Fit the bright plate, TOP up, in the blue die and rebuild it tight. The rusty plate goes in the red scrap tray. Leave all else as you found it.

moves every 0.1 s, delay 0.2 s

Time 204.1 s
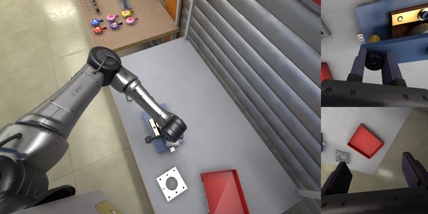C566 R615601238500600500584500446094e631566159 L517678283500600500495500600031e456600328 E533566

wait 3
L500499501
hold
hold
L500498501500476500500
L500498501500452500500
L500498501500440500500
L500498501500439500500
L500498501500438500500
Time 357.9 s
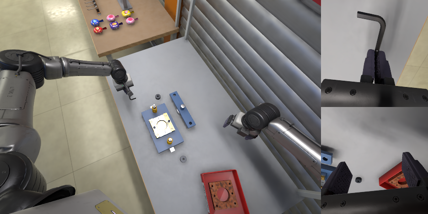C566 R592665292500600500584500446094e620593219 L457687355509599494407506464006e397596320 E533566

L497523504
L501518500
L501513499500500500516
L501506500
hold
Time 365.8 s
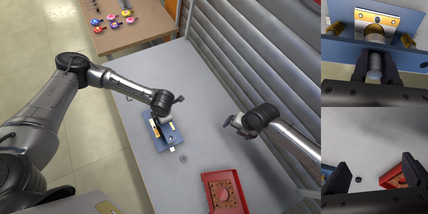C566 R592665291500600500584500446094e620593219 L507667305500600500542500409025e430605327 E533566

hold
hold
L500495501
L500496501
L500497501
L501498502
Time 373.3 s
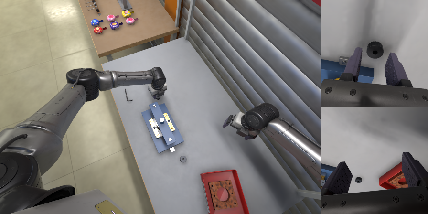C566 R592665292500600500584500446094e620593219 L500696354499600500587500549045e433618321 E533566

L500512500
L499511500500500500460
L500507500500500500460
L501502500500500499460
hold
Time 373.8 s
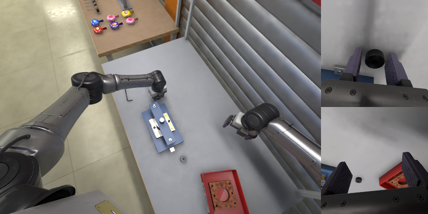C566 R592665292500600500584500446094e620593219 L500703354499600500587501549045e436621319 E533566

hold
L500500500500500500462
hold
hold
hold
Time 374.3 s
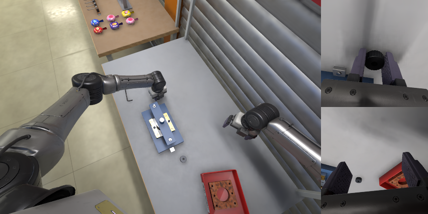C566 R592665292500600500584500446094e620593219 L501704354500600500587500549031e436621319 E533566

hold
hold
L501500500
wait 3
L500493500
L500484500
L500472498500498500500
L499463495500496501500e484482509
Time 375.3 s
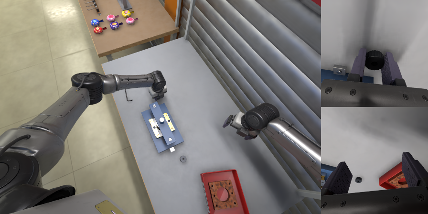C566 R592665291500600500584500446094e620593219 L501702354500600500587500549031e436621319 E533566

L497457487500492500500e479480509
L496455478500487500500e476483506
L494457467499481500500e475486503
L494462461499477500500
L493468460499476500500
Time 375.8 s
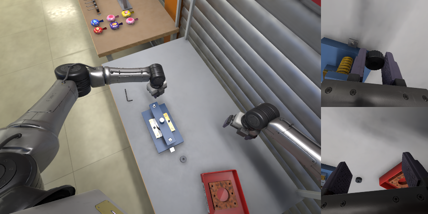C566 R592665292500600500584500446094e620593219 L500681347500600501579499561031e426613323 E533566

L493475463499478500500
L495487471500483501500
L497499480500488501500
L499509488
L499512495499497500500
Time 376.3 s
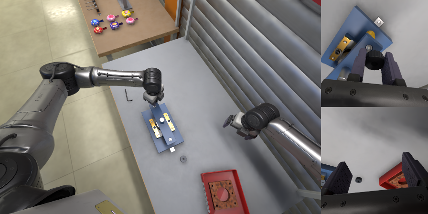C566 R592665292500600500584500446094e620593219 L497669329499600501553500585031e417610322 E533566

L500509499
L500503500
hold
hold
hold
L500501501
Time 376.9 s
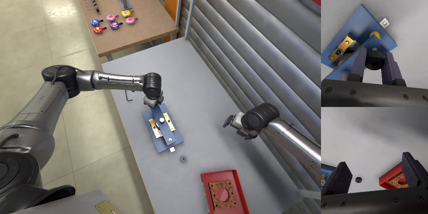C566 R592665292500600500584500446094e620593219 L496673327499600500549501587031e416613321 E533566

L500502501500501500500
L500503500
L500504500
L500506500
L500506500
L500505500
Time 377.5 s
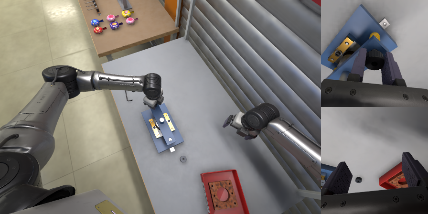C566 R592665292500600500584500446094e620593219 L496674327499600500550501587031e417613321 E533566

L500505500
hold
hold
L500501500500523500500e501494504
L500501500500547500500
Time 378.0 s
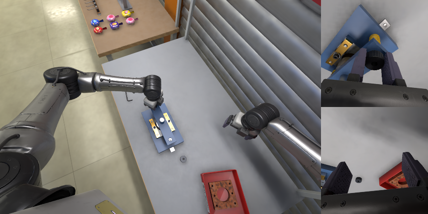C566 R592665292500600500584500446094e620593219 L496676327499600500550501587031e417614320 E533566

L500501500500559500500
L500501500500561500500e502488506
L500501500500562500500
L500501500500563500500
L500501500500563500500e502489505
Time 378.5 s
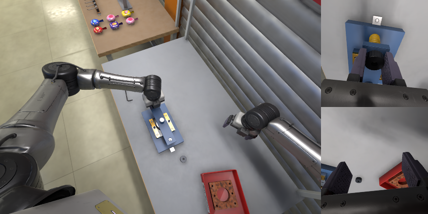C566 R592665292500600500584500446094e620593219 L496676327500600500596500530031e418610323 E533566

L500501500500562500500
L500501500500562500500
L500501500500562500500e503489505
L500501500500561500500
L500502500500555500510
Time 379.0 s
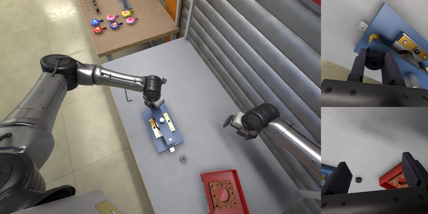C566 R592665292500600500584500446094e620593219 L497676327500600501568500427031e419604325 E533566

L500502500500535500508
L499502500500514500500
L500501500
hold
hold
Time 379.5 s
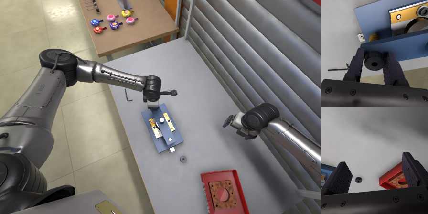C566 R592665292500600500584500446094e620593219 L496677327500600500499500400041e420601327 E533566

hold
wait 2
L508500495
L516500493
L514500502
L506500512
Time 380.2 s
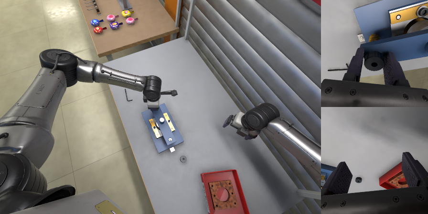C566 R592665292500600500584500446094e620593219 L497677327500600500500500400039e421601327 E533566

L493500512
L482500508500500500500e486492500
L476500507e481492499
L477500505
L483500498
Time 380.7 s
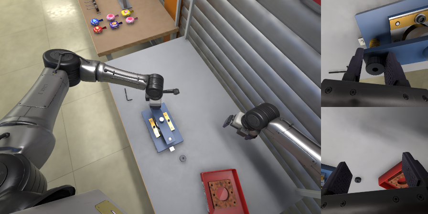C566 R592665291500600500584500446094e620593220 L498677329501600499499499400040e422601327 E533566

L493499489
L506499489
L517500493
L524501494
L523501496
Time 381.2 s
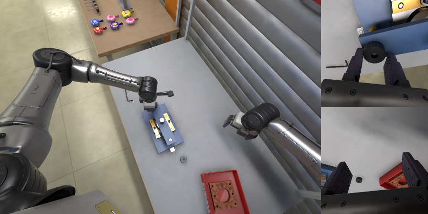C566 R592664292500600500584500446094e620593219 L493677326500600501500501400040e417600326 E533566

L516501503
L506500512
L493500512
L482499508
L477499507
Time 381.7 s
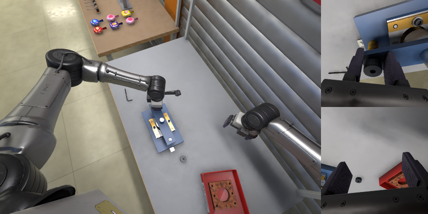C566 R592664291500600500584500446094e620593219 L501677328500600500499500400039e424601328 E533566

L477499505
L484499497
L493499489
L506500489
L517501493
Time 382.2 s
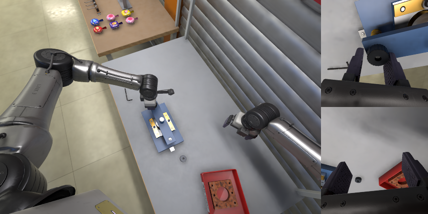C566 R592664291500600500584500446094e620593219 L493677328501600500499500400039e416600326 E533566

L523501494e522502504
L523501496
L516501504
L506501511
L493500512
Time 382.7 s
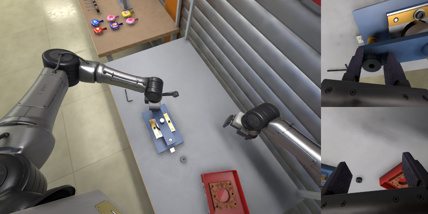C566 R592665292500600500584500446094e620593219 L499677326500600501500501400040e423601327 E533566

L483499508
L477499506
L476499505
L484499497
L494499490
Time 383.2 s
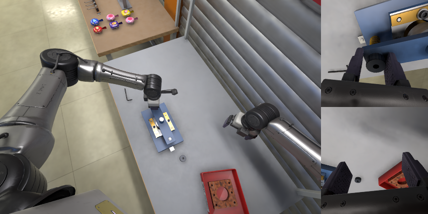C566 R592665291500600500584500446094e620593220 L497677328501600499499499400041e419601327 E533566

L507500488
L517501492
L523501494
L525501495
L516501504
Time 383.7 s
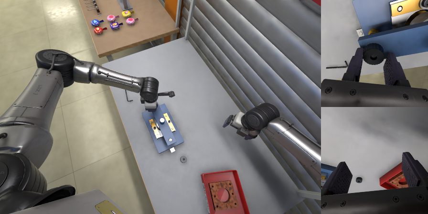C566 R592665292500600500584500446094e620593219 L494677326500600501500501400040e419601326 E533566

L506501512
L493500513e495494501
L483499507
L476499507
L475499506
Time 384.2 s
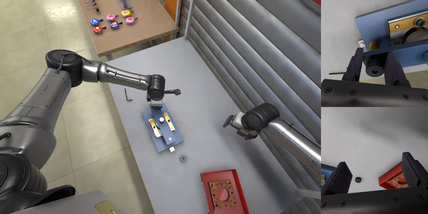C566 R592665291500600500584500446094e620593220 L500677329501600499499499400040e424602327 E533566

L484499497
L495499489
L507500488
L516501493
L523501494
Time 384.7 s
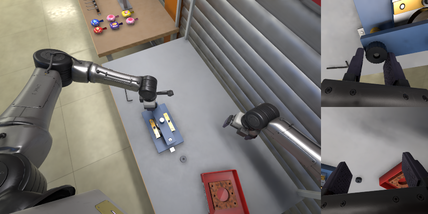C566 R592665292500600500584500446094e620593219 L492677327501600500499500400039e416600326 E533566

L523501496
L516501503
L506500512
L493500512
L483500508
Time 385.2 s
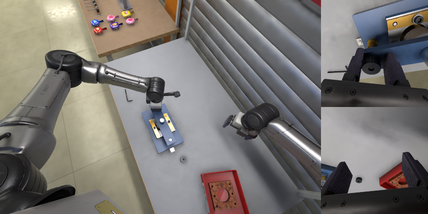C566 R592665292500600500584500446094e620593219 L500677326500600501500501400040e424602327 E533566

L477499507
L477499505
L484499498e487495499
L494499489
L507500488
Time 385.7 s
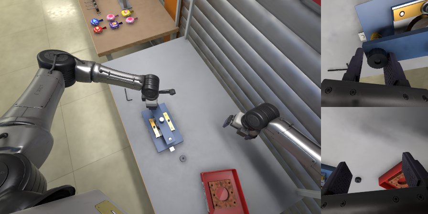C566 R592665291500600500584500446094e620593219 L494678329501600499499499400040e417601326 E533566

L517501492
L524501494
L523501496
L516501503
L507501512
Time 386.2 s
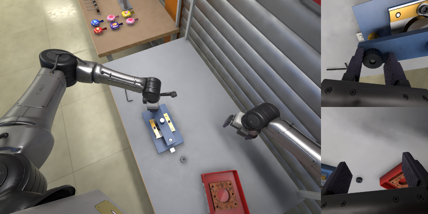C566 R592664292500600500584500446094e620593219 L497677326500600501500501400040e421601327 E533566

L494500513
L483499507
L475499507
L474499505
L482500497
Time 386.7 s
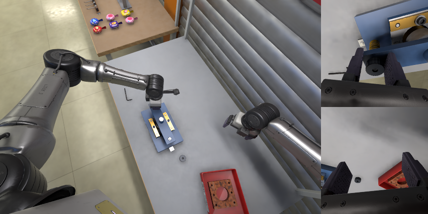C566 R592664291500600500584500446094e620592220 L499677329501600499499499400040e422601327 E533566

L492500490
L506500493
L516500501e516499504
L515500504
hold
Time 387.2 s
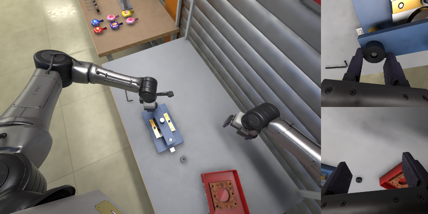C566 R592665292500600500584500446094e620593219 L493677326500600500500500400039e417601326 E533566

hold
hold
L501500500500500500461
hold
hold
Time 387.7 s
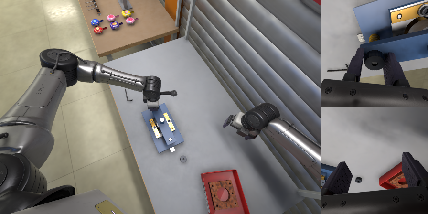C566 R592665291500600500584500446094e620593219 L496678327500600500499500400039e420601327 E533566

hold
hold
hold
L500500500500504500500
L500500500500525500500
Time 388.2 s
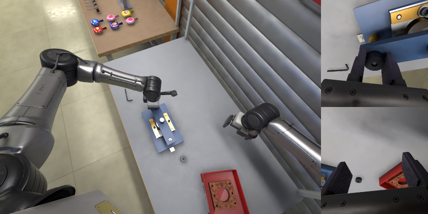C566 R592665291500600500584500446094e620593219 L496678327500600500499500400031e421601327 E533566

L500500500500545500500
L500500500500488500500
hold
hold
hold
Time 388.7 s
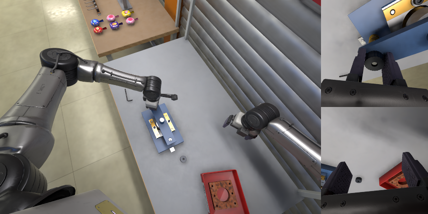C566 R592665292500600500584500446094e620593219 L496678327500600500490500401032e421601327 E533566

hold
L500500500500514500500e502495502
L500500500500529500500
L500500500500536500500
L500500500500539500500
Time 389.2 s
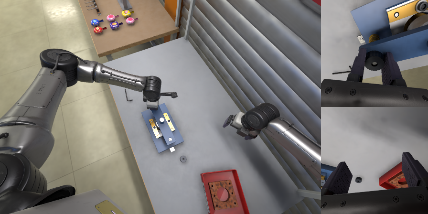C566 R592665291500600500584500446094e620593219 L496678327500600500485500401032e421601327 E533566

L500500500500540500500
L500500500500539500500e504493503
L501500500500539500500
L500500500500538500500
L499500501500537500500
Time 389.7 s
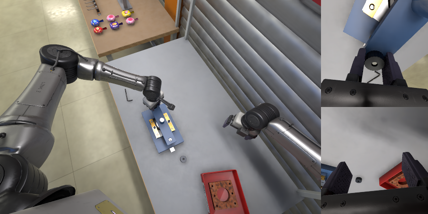C566 R592665292500600500584500446094e620593219 L496678327500600500432500427033e422598328 E533566

L500500500500538500500
L500500499500538500500e504492503
L500500500500536500511
L500500500500524500500
hold
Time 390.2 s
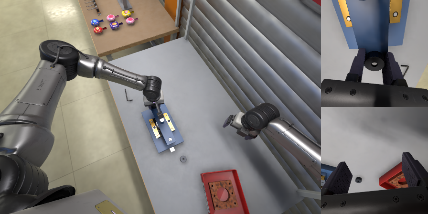C566 R592665292500600500584500446094e620593219 L497678327500600500400500491033e423595329 E533566

hold
hold
hold
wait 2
L500492500
L500484500
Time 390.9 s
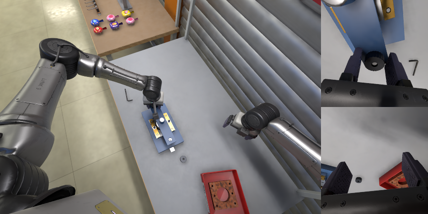C566 R592665292500600500584500446094e620593219 L497678327500600500400500505045e424594330 E533566

L500476501
L501474498500498500500
L509480485500486500500
L518490469500473500500
L526499456500464500500e528513501
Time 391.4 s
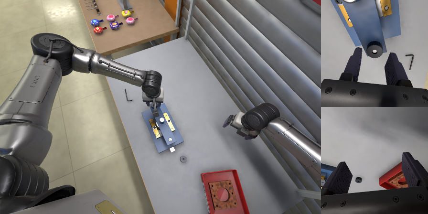C566 R592665292500600500584500446094e620593219 L497668327500600500400500502045e422590330 E533566

L529503450500459500500e534517500
L530505448500455500500
L530505447500454500500
L531505447500454500500
L531505447500453500500
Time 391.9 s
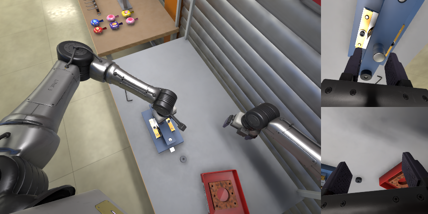C566 R592665292500600500584500446094e620593219 L511668303500600500422500437045e435597330 E533566

L531505447500453500500
L530506448500454499500
L528511452500459499500e538532474
L524517458500464500500e532530473
L519527468500471500500e522530473
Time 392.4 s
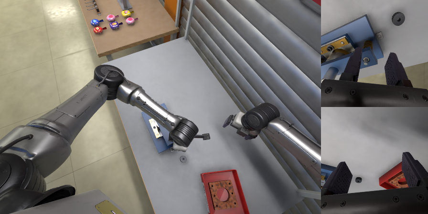C566 R592665292500600500584500446094e620593219 L527671276500600501493501400045e457614322 E533566

L513535477499479500500e512529475
L507541486500487500500e504524480
L503541494500494499500
L501533499
L500523500500500500500
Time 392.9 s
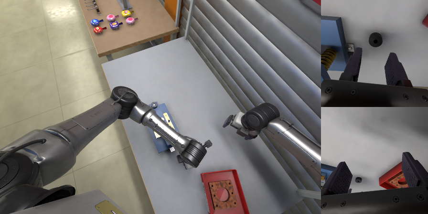C566 R592665291500600500584500446094e620593219 L535687262499600501533501406045e468629308 E533566

L500511500
hold
hold
hold
hold
L501505500
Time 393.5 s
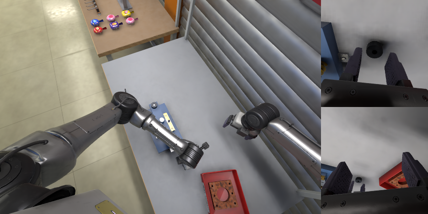C566 R592665292500600500584500446094e620593219 L535696262500600500533501406045e467633305 E533566

L501511500500501500500
L500514500
L499513500
L500511500
L500510500500500500460
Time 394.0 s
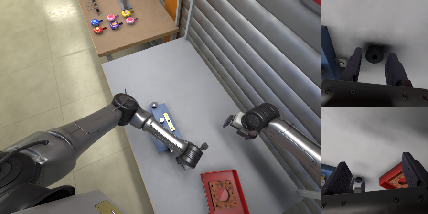C566 R592665291500600500584500446094e620593219 L535699262500600500533500405045e467635304 E533566

L500507500500500500460
L500503500500500500460
L500500500
hold
L500500500500500500463
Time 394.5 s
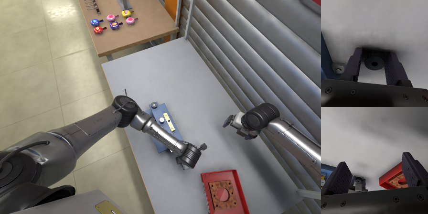C566 R592665292500600500584500446094e620593219 L535703262500600500532501405042e467636302 E533566

L500500500
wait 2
L500491500
L500481500500499500500
L499469502500496500500e499488512
L497460505500491500500
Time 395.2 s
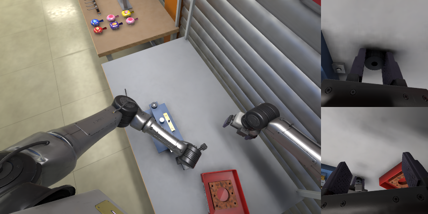C566 R592665292500600500584500446094e620593219 L535703262500600500532501405032e467636303 E533566

L493458510500479500500
L488462514500467500500
L483470518500456500500
L481475522500448500500e470506504
L480478523500444500500e469507501
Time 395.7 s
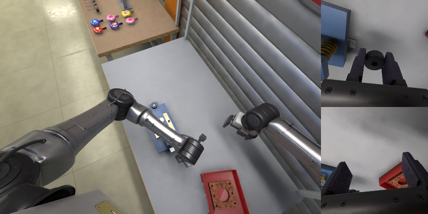C566 R592665292500600500584500446094e620593219 L532683266500600500558500419032e462632308 E533566

L480479524500443500500e470507499
L481480522500445500500e472507497
L482482521500449501500e477502501
L486489517500460501500e483496505
L490498513500471500500e487497504
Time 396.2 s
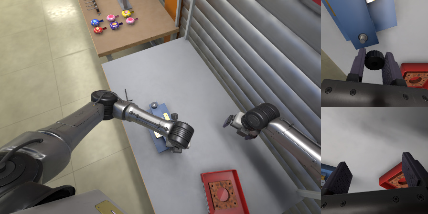C566 R592665292500600500584500446094e620593219 L522671277500600500600500503032e447635308 E533566

L495508506500483500500
L497513502500492500500
L499509500
L500503501
hold
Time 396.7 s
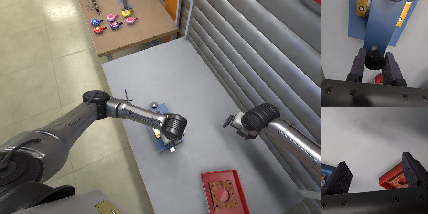C566 R592665291500600500584500446094e620593219 L517671283500600500588501548032e440635309 E533566

hold
hold
L501501500500501500500
L501502500
L500503499500501500500
L500504499
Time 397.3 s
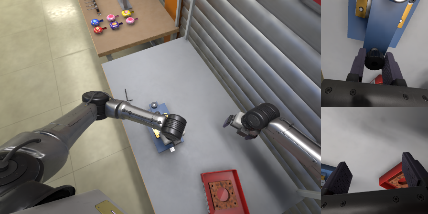C566 R592665292500600500584500446094e620593219 L517672283500600500588500548032e440636308 E533566

L500505500
L500504500
L500504500
L500505500
L500505500
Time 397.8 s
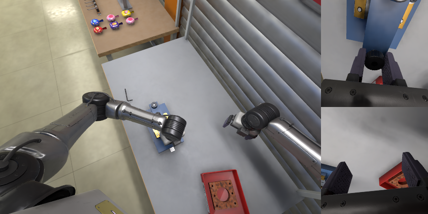C566 R592665292500600500584500446094e620593219 L517674283500600500588500547032e440636308 E533566

L500504500
L500502500
hold
L500502500
hold
L500502500500503500500
L500502500500518500500
